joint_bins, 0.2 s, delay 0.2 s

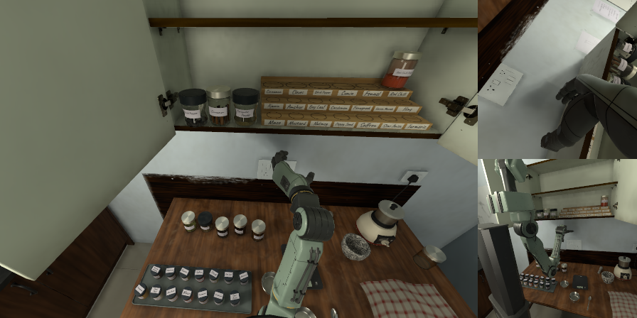R joints 5 15 143 29 -77 -91, 629 39 612, 95 -23 -19, 25 97 7, 89, tips 20 2 149, 27 110 150, 5 111 150, -16 111 146. Torso joints 796. Base. Head 24 38. Camera 109 35 1029, 72 32 -62, 40 -92 0

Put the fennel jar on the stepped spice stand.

99 115 124 97 147 138 197 128 128 128 128 128 128 128 128 128 128 128 128 128 128 128 128 128 128
